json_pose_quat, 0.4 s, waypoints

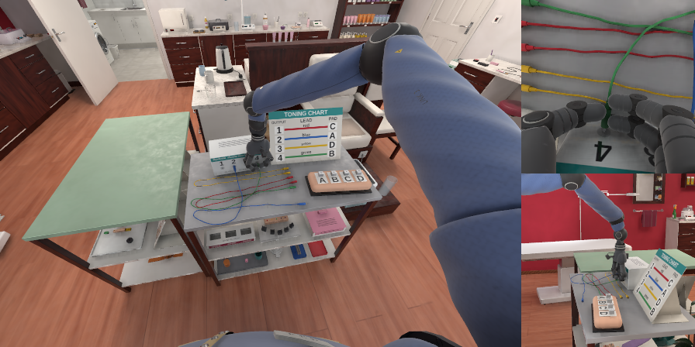R 861 -4 51, -1 0 -100, -29 96 0, 2, tips 0 -14 159, 15 9 160, -15 11 160. Base. Camera 139 -5 745, 70 -1 -71, -2 -100 0
{"arm": {"position": [0.861, -0.004, 0.051], "rotation": [0.005, 0.146, -0.989, -0.001], "gripper": 0.002, "thumb": [0.000, -0.014, 0.159], "index": [0.015, 0.009, 0.160], "middle": [-0.015, 0.011, 0.160]}, "base": [0.000, 0.000, 0.000]}

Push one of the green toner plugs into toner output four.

{"arm": {"position": [0.867, -0.003, 0.051], "rotation": [0.004, 0.147, -0.989, -0.001], "gripper": 0.000, "thumb": [0.000, 0.000, 0.150], "index": [0.015, -0.003, 0.153], "middle": [-0.015, -0.001, 0.153]}}
